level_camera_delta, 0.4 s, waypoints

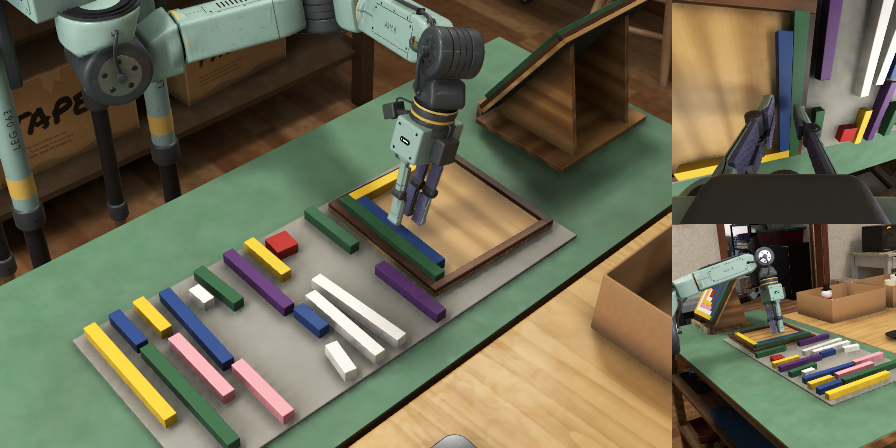R 102 907 1072, -20 97 -16, -76 -26 -60, 24. Base. Camera 1769, 0 66 75, 100 0 0

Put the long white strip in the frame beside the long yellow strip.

R456493353513497484500 B500500500
